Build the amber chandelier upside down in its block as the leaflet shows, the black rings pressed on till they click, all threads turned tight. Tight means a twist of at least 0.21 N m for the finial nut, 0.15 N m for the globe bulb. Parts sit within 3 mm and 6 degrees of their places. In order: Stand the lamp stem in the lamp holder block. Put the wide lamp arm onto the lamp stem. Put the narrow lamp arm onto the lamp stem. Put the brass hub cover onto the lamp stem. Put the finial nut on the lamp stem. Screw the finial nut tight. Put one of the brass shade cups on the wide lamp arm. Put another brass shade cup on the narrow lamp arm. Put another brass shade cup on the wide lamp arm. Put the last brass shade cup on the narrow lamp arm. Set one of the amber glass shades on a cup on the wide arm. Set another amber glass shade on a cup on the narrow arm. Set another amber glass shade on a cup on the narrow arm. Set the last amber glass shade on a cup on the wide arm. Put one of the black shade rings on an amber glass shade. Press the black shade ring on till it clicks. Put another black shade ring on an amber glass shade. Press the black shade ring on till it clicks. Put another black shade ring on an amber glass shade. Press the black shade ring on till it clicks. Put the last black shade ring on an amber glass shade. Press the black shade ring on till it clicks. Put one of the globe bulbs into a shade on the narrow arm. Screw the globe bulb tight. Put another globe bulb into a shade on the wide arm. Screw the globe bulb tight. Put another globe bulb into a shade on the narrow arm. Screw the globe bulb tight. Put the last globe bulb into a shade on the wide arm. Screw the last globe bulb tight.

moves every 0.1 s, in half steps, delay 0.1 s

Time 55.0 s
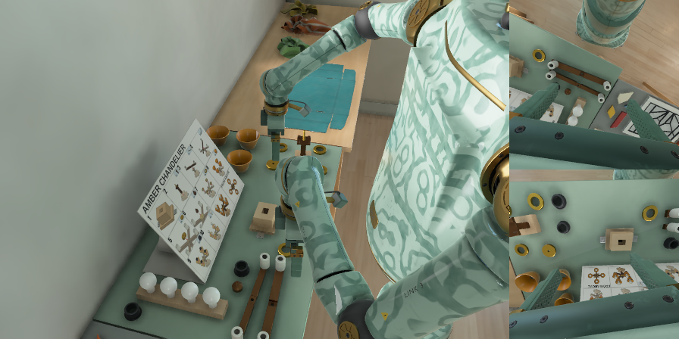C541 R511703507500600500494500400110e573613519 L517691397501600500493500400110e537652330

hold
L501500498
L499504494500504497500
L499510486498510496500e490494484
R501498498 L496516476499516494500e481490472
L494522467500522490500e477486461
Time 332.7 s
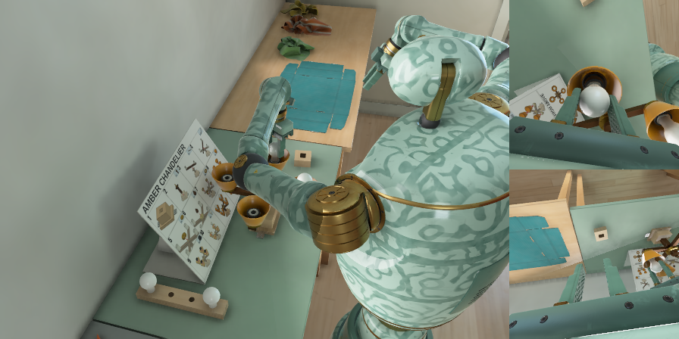C541 R586682559453588508486501401031e674646520 L511715513500600499563499422043e493673445

L500500497500504500500
L498498499
hold
hold
hold
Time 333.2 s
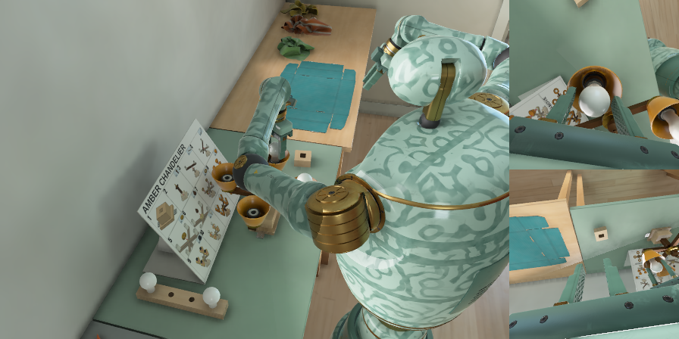C541 R586683559453588508486501401031e674646520 L510715513500600499559499419058e493673445

L501500498500450500500
L501500498500402500500
L501498498502382501500
L500498500502380501500
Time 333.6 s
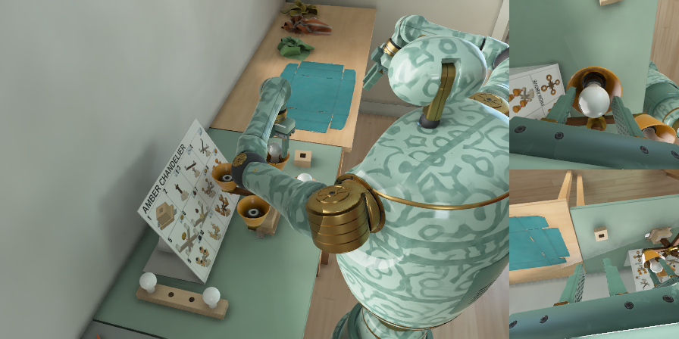C541 R586683559453588508486501401031e674646520 L511715513500600499588499453058e492672445

L501500498500378500500
L501498498500380500500
L500498500500380500500
L500498500500380500500
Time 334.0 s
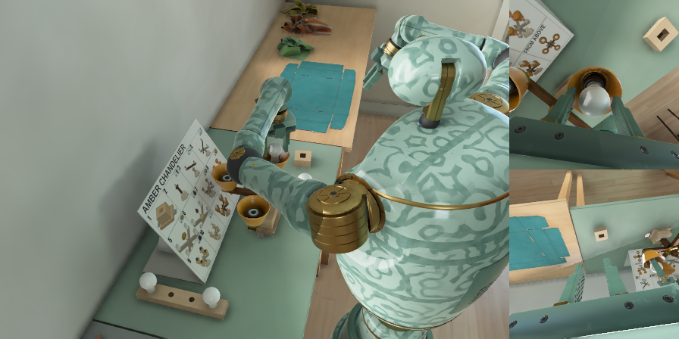C541 R586683559453588508486501401031e674646520 L511715513500600499592500539058e490668445

L501500498500380500500
L500498500500380500500
L500498500500380500500
L500498500500380500500
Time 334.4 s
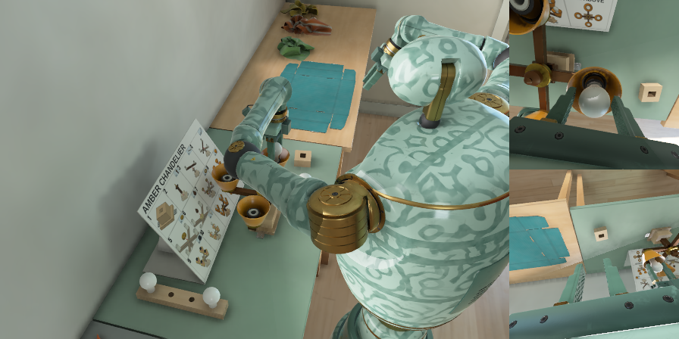C541 R586683559453588508486501401031e674646520 L511715513500600499528501596058e488664445

L501500498500380500500
L500498500500380500500
L500498500500380500500
L500498500500380500500
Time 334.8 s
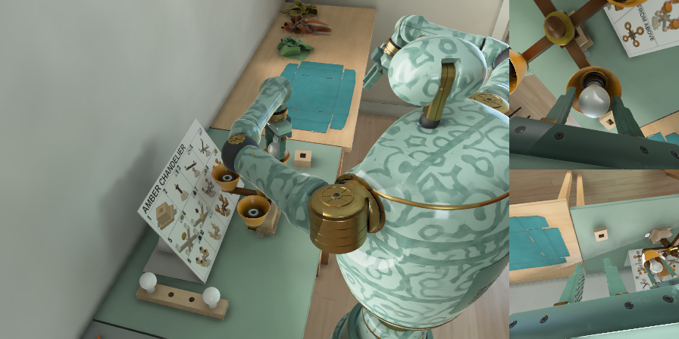C541 R586683559453588508486501401031e674646520 L511715513500600499443501582058e487659445

L498500499500380500500
L498500499500380500500
L498498499500380500500
L501498498500386500500
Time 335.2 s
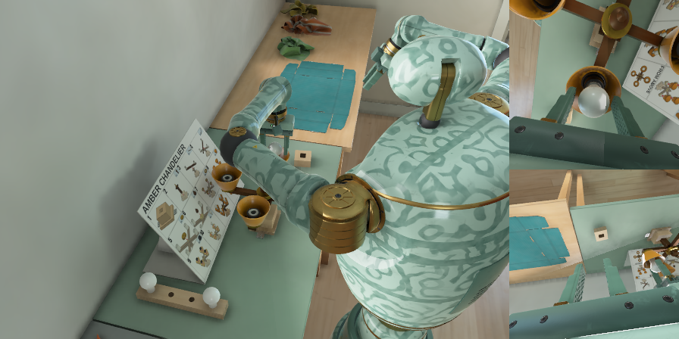C541 R586683559453588508486501401031e674646520 L511715513500600499400500508058e487655446

L500498500500420500500
L501498498500458500460
L498498499500482500460
L500500497500494500460
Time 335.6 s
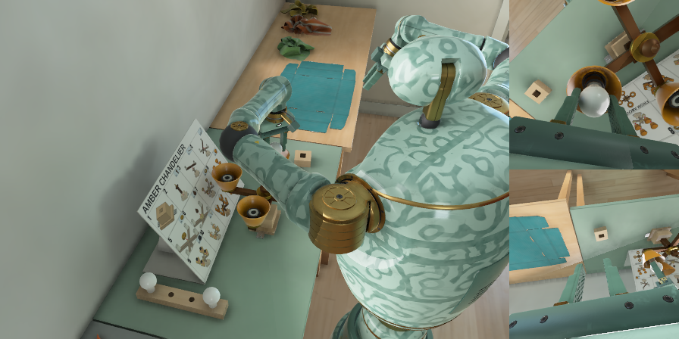C541 R586683559453588508486501401031e674646520 L511715513500600499409500459043e487651446

L500500497500500500490
L501500498500502500490
L500500500500500500490
L500500500500500500500
hold
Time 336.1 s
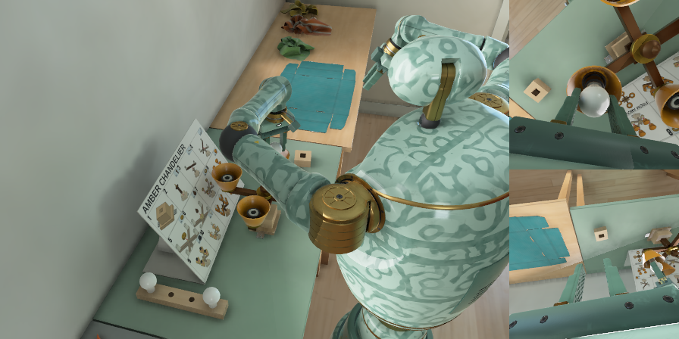C541 R586683559453588508486501401031e674646520 L511715513500600499409500458043e487651446

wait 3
L501500498500546500500
L501500498500590500500
L501500498500608500500
L501500498500608500500
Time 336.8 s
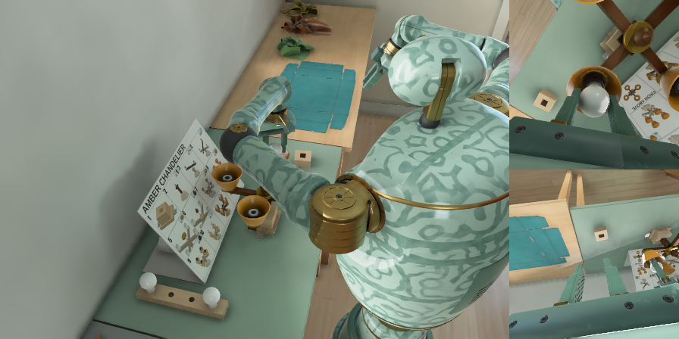C541 R586683559453588508486501401031e674646520 L511715513500600499401500488043e487653446

L501500498500610500500
L500500497500610500500
L500500497500610500500
L501500498500610500500
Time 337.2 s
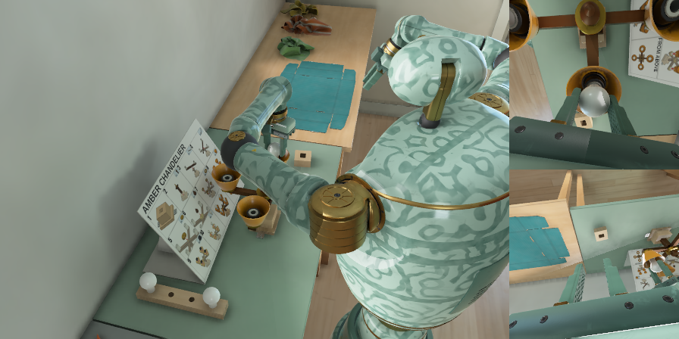C541 R586683559453588508486501401031e674646520 L511715513500600499423501563043e487658445

L501500498500610500500
L501500498500610500500
L500500497500608500500
L500500497500610500500
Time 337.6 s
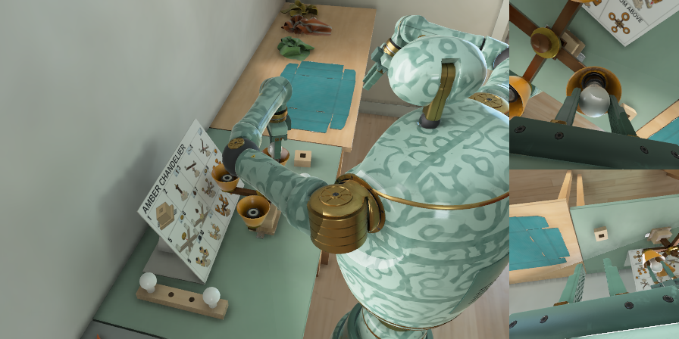C541 R586683559453588508486501401031e674646520 L511715513500600499492501600043e488663445

L500500497500608500500
L501500498500610500500
L500500500500610500500
L500500500500608500500
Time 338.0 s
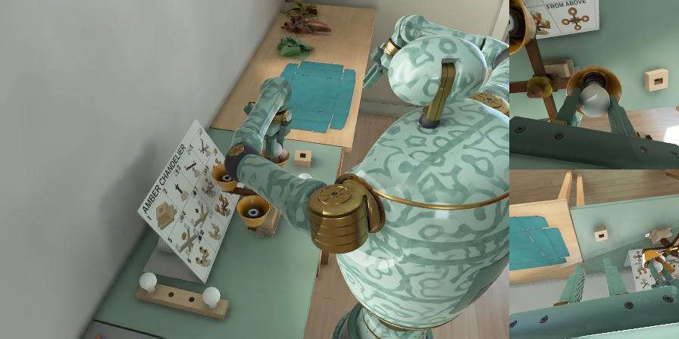C541 R586683559453588508486501401031e674646520 L511715513500600500567500575043e489667445

L500500497500610500500
L500500497500610500500
L498500499500610500500
L500500500500602500500
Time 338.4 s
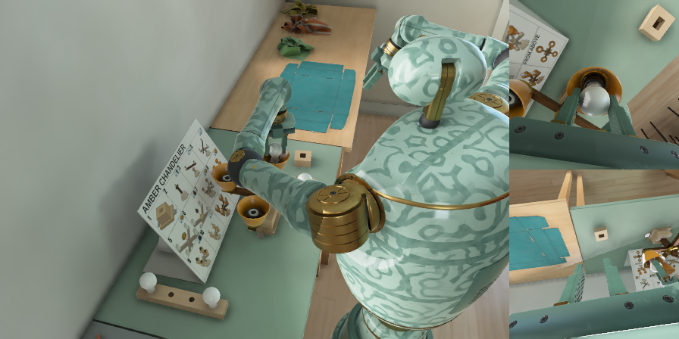C541 R586683559453588508486501401031e674646520 L511715513500600500600500504043e490670444

L500500500500574500500
L501500498500542500500
L500500500500518500500
hold
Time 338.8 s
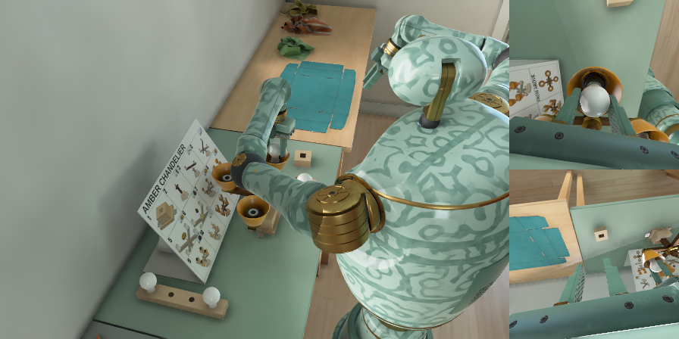C541 R586682559452588508486501401031e674646520 L511715513501600499587499452043e492672445

hold
L498498499500502500500
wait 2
L501500498500502500515
hold
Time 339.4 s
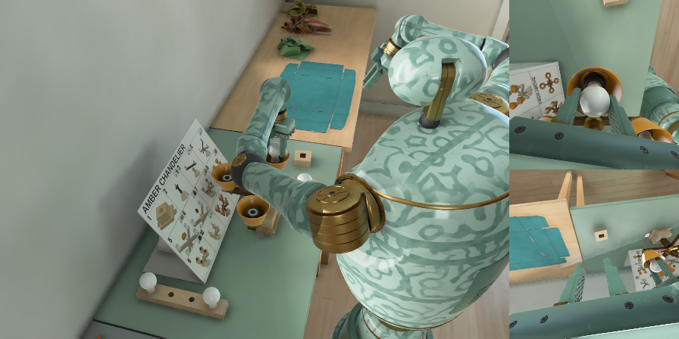C541 R586683559453588508486501401031e674646520 L511715513501600499586499449043e492672445

hold
L500498500
hold
hold
hold
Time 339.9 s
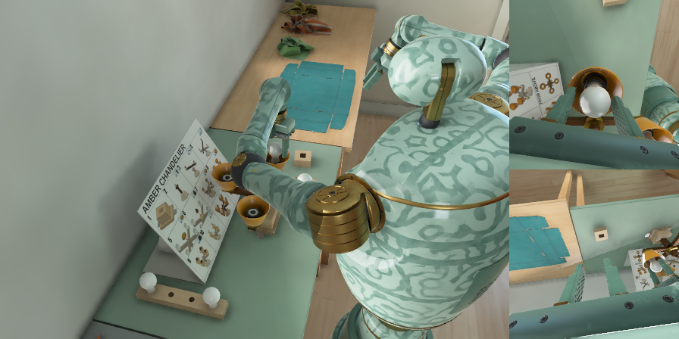C541 R586683559453588508486501401031e674646520 L511715513501600499586499449058e492672445

L500470497
L500440497
L493430492499494502500
L485438483499484502500
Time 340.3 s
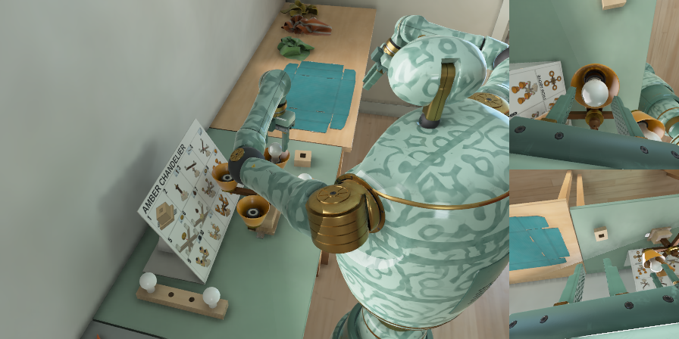C541 R586682559452588508486501401031e674646520 L511707513501600499586499449058e491669445

L467456465496466502500
L447472444494446501500
L429482422493428502500
L418486408492414501503
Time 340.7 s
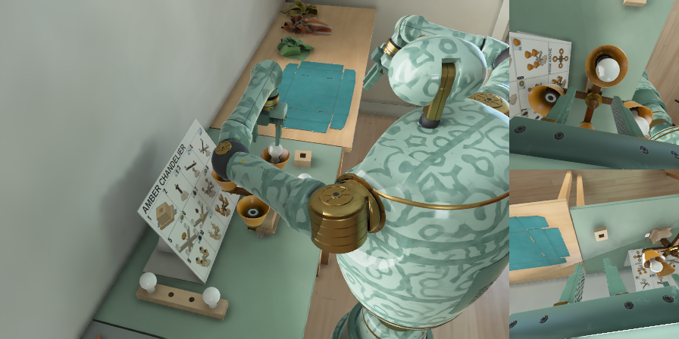C541 R586683559452588508486501401031e674646520 L502699504500600497597500477058e482660441

L413486404491408498500
L413486404490408497500
L413486404490406497500
L414486402491406495500
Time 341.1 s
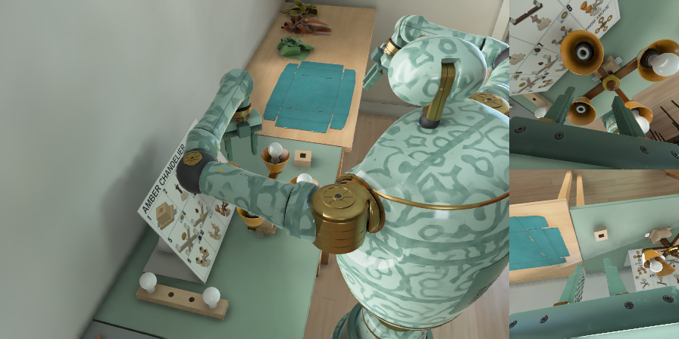C541 R586683559452588508486501401031e674646520 L484696484504600492591500541061e465652422

L414486402492406494500
L413486404493406492500
L414486407495408491500
L415486408496408492503
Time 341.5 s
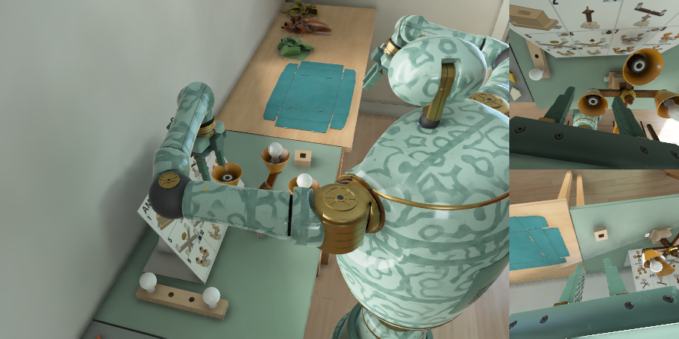C541 R586682559452588508486501401031e674646520 L466693464514599493544500590061e456646399

L414486409496406492500
L414488409499408492500
L413488411501410493500
L413492411502408491500
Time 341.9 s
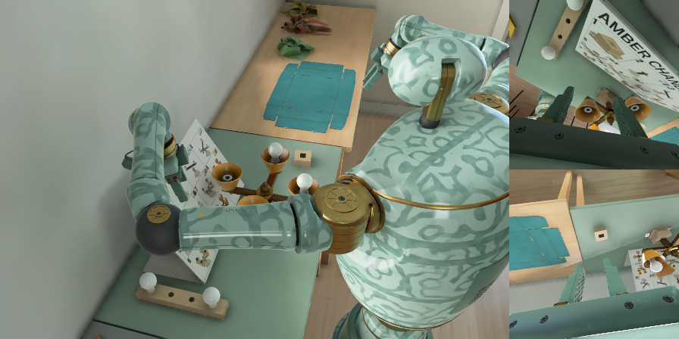C541 R586682559452588508486501401031e674646520 L448690445521598505477500597064e454644376

L416498416503412493500
L419504422504420495500
L437518438503438497500
L457536458503456497500
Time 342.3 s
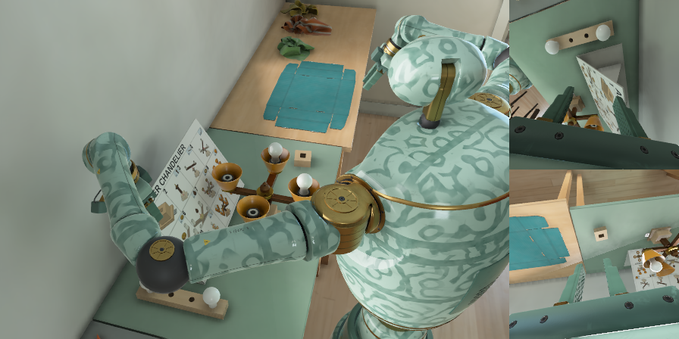C541 R586682559452588508486501401031e674646520 L430690428518596520424501565064e458645358

L472568474501472498500
L483594483500484500500
L489614488500490500500
L490622490502490501500
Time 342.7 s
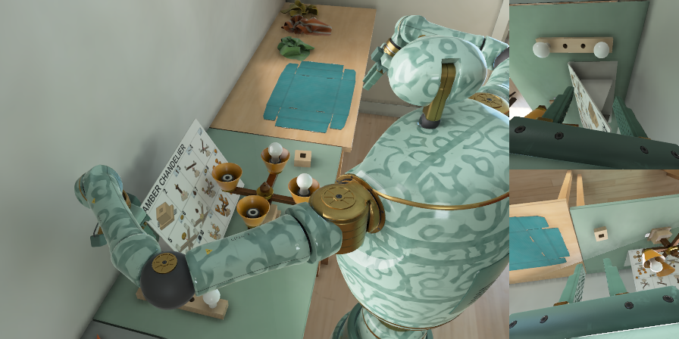C541 R586682559453588508486501401031e674646520 L425706423516596524413502550064e460649352

L490622490502490501500
L492612491502492501500
L495590493502494501500
L498562496e495512516
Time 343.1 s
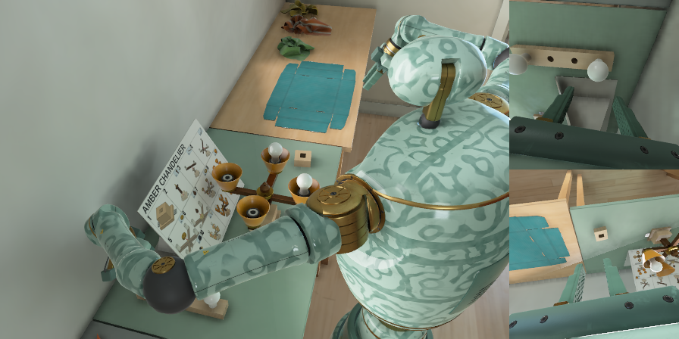C541 R586682559453588508486501401031e674646520 L423731420514596526410501543064e460654354

L500532500
L500508500
hold
hold
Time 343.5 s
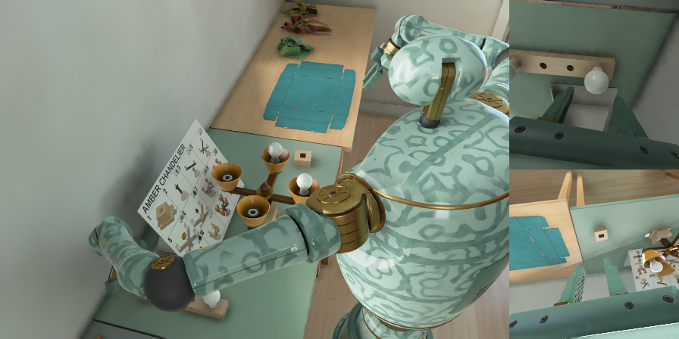C541 R586683559453588508486501401031e674646520 L422737420513596526410501543064e459656356

L500524503500498500500
L500548503
L500556503
L500548500
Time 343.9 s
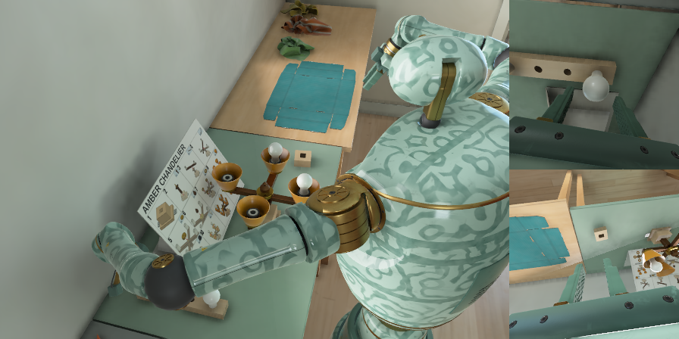C541 R586683559453588508486501401031e674646520 L422744420513596526409501542064e459658358

L501530498
L501512498
hold
hold
